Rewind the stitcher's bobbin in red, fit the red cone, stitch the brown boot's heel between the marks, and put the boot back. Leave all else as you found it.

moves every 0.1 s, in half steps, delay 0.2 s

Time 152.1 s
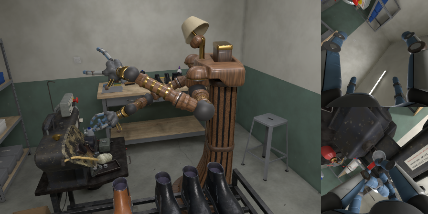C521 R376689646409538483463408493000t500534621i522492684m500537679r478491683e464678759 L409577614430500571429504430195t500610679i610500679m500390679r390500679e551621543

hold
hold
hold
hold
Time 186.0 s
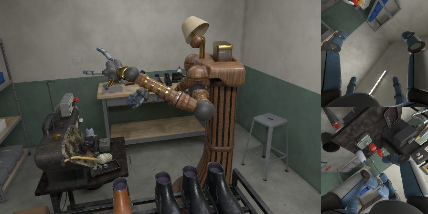C521 R432685742429562467445421473000t500534622i544500679m500537679r455500679e513707840 L409577614430500571429504430195t500610679i610500679m500390679r390500679e551622543

Rt500489527i508500500r493500500
Rt500484531
Rt500483528
Rt500486511
Rt500481516
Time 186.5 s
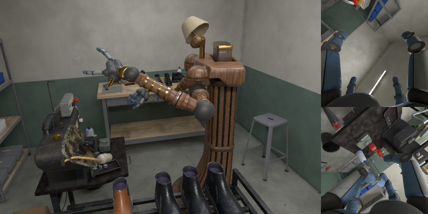C521 R432685742429562467445421473000t500522648i551500679m500537679r450500679e513707840 L409577614430500571429504430195t500610679i610500679m500390679r390500679e551622543

Rt500480515
Rt500479515
Rt500482509
Rt500488503
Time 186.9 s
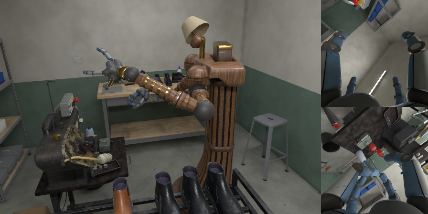C521 R432685742429561467445421473017t500500667i552500679m500537679r448500679e513708840 L409577614430500571429504430195t500610679i610500679m500390679r390500679e551622543

Rt500488503
Rt500488503
Rt500488502
Rt500487501
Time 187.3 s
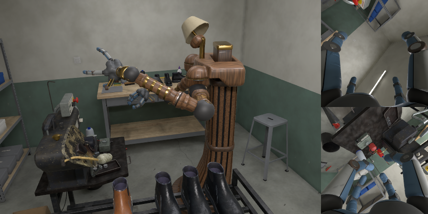C521 R432685742429562467445421473035t500482673i552500679m500537679r448500679e513708840 L409577614430500571429504430195t500610679i610500679m500390679r390500679e551622543

Rt500477506 B505501503
Rt500474507 B514504509
Rt500475505 B524506515
Rt500479501 B533508520
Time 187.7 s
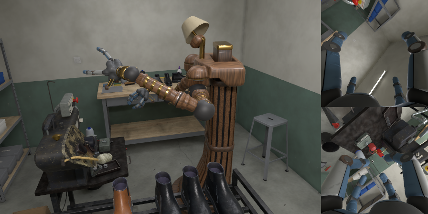C521 R431685741429561466445421473056t500461679i552500679m500537679r448500679e512708840 L410577613429500571430504429195t500610679i610500679m500390679r390500679e551622543

Rt500480499 B540510525
Rt500480498 B545512529
Rt500480497 B547513530
Rt500486498 B548514531
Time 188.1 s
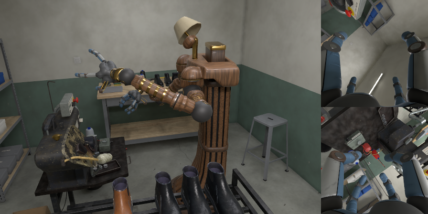C521 R414685727431562461447421469085t500432681i552500679m500537679r448500679e491708833 L400577598424500566435505425195t500610679i610500679m500390679r390500679e547622539

B547513530
B544512528
B539510525
B532508521
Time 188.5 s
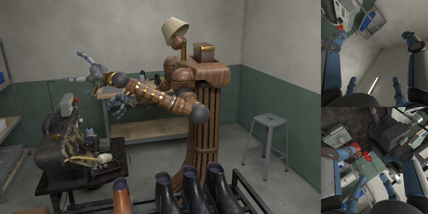C521 R392685707435562455450421464101t500416679i552500679m500537679r448500679e460707819 L391577577419500558442505419195t500610679i610500679m500390679r390500679e543622531

B523506515
B514504509
hold
hold
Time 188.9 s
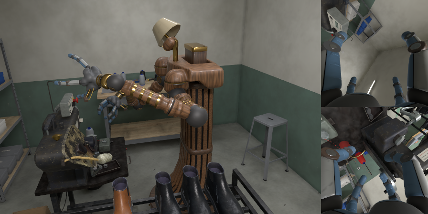C521 R380685694438562452452421462102t500416679i552500679m500537679r448500679e439707808 L385577564416500554446505416195t500610679i610500679m500390679r390500679e540622526

hold
hold
hold
hold
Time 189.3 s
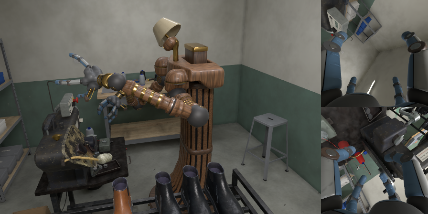C521 R380685693438561451452421462102t500415679i552500679m500537679r448500679e437708807 L387577564416500554446504416195t500610679i610500679m500390679r390500679e540622526

hold
hold
R503498503m500495500
Rm500493501
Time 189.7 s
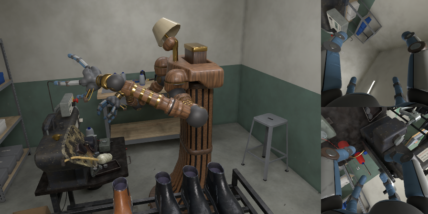C521 R380685693438562452452421462102t500415679i552500679m500537679r448500679e437707807 L386577563416500554446505416195t500610679i610500679m500390679r390500679e540622526

Rm500484493 L501498503
Rm500484493
Rm500484493
Rm500485492
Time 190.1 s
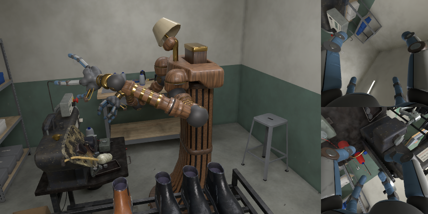C521 R380685693438561451452421462091t500415679i552500679m500526676r448500679e437708807 L386577563416500554447504416195t500610679i610500679m500390679r390500679e540622526

Rm500486491
Rm500486490
Rm500487490
Rm500487489
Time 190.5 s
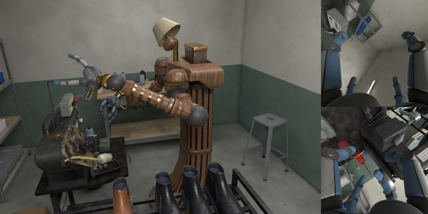C521 R380685693438561451452421462073t500415679i552500679m500508666r448500679e437708807 L386577563416500554446504416195t500610679i610500679m500390679r390500679e540622526

Rm500488489
Rm500489488
R496500505m500489488
R461502516m500490487
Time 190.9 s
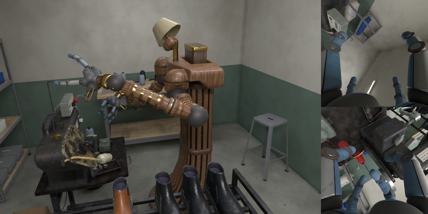C521 R380685693438562451452421462057t500415679i552500679m500493653r448500679e437708807 L386577563416500554447504416195t500610679i610500679m500390679r390500679e540622526

R424504527501498498500m500491487
R405506534502498496500m500492487
R405506536502498496500m500492487e486472522
R405504534501498498500m500493487e485470520
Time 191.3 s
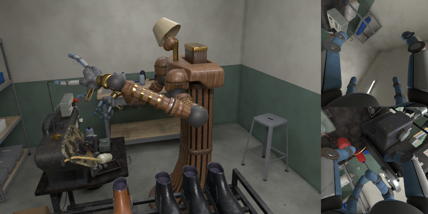C521 R368686697439563451451422461046t500415679i552500679m500481638r448500679e437706809 L386577563416500554447504416195t500610679i610500679m500390679r390500679e540622526

R406504532500498500500m500496489e485472515
R406504532503498499500m500498492
R405504534503498499500m500500494
R405504534m500500494
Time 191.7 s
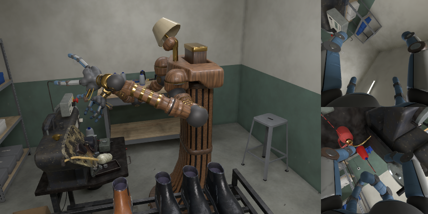C521 R347688704441564451450424459038t500415679i552500679m500473623r448500679e434700813 L386577563416500554447504416195t500610679i610500679m500390679r390500679e540622526

R408506533501498498500m500501494
R410510527m500501495e468466493
R412516519503500499500
R419528501502500501500 L503498503
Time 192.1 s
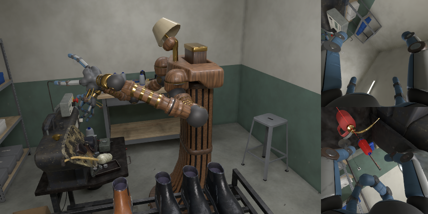C521 R327689710444567451450425457039t500415679i552500679m500474616r448500679e428694813 L386577563416500553447504416195t500610679i610500679m500390679r390500679e540622526

R429542483
R438556467
R442564458e473504452
R443566454e471500449
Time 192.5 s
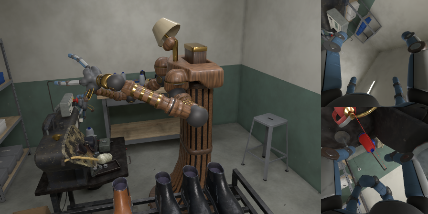C521 R309697710444567451449426456039t500415679i552500679m500474614r448500679e422689809 L386577563415500553447504416195t500610679i610500679m500390679r390500679e540622526

R443564454
R444566453
R445566455
R455556464
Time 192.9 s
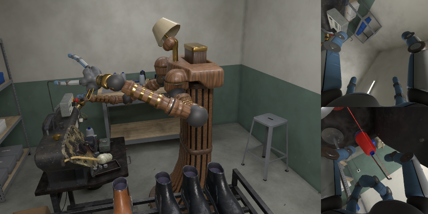C521 R296711700444567451449426456039t500415679i552500679m500474614r448500679e416689798 L386577563416500554447504416195t500610679i610500679m500390679r390500679e540622526

R468544473
R486524486
R500508496
hold
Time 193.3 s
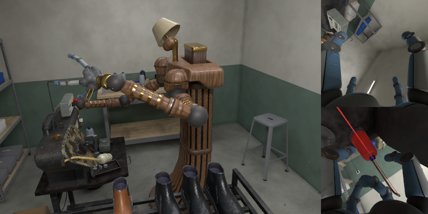C521 R286723693444567451449426456039t500415679i552500679m500474614r448500679e411689787 L386577563416500554447504416195t500610679i610500679m500390679r390500679e540622526

hold
hold
hold
R489532489e491498479
R477566477e488502456
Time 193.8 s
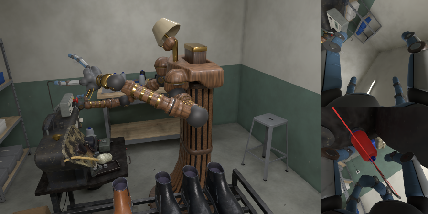C521 R286723692444567452450426456039t500415679i552500679m500474614r448500679e411690786 L386577564416500554447504416195t500610679i610500679m500390679r390500679e540622526

R473582471498500499500e489506443
R475578477e491506444
R486554488e495504461
R495526496
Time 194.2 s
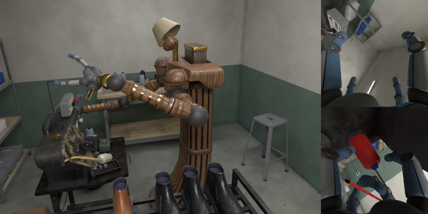C521 R282735688444567451449426456039t500415679i552500679m500474614r448500679e409690779 L386577563416500553447504416195t500610679i610500679m500390679r390500679e540622526

R502508501
hold
hold
hold
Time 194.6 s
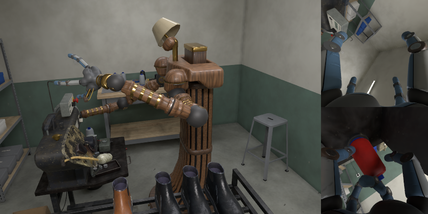C521 R280743686444567451449426456039t500415679i552500679m500474614r448500679e409691775 L386577564416500554446504416195t500610679i610500679m500390679r390500679e540622526

Ri490500500r510500501
Ri493500502r507500502
R501498503i493500502r507500502
Ri491500501r510500500
